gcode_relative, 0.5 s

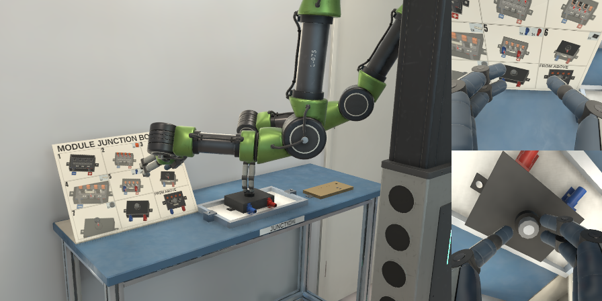R 510 43 931, -6 7 -100, -67 74 9, 33, tips 0 -26 145, 12 25 147, -12 25 147. L 502 405 1060, 82 -3 -57, -3 -100 0, 50, tips 0 34 146, 12 -33 146, -12 -32 147. Base. Camera -659 1017 1434, 78 -58 -24, -60 -80 0

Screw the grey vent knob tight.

T1 G91 G1 X-0.1 Y-0.2 Z0.3 A0.0 B0.0 C0.0 S18.3
T1 M100 (thumb) 0.0 7.3 0.0
T1 M100 (index) 0.0 -8.7 0.2
T1 M100 (middle) 0.0 -8.7 0.5
T2 G91 G1 X0.0 Y0.0 Z0.0 A0.0 B0.0 C0.0 S49.9
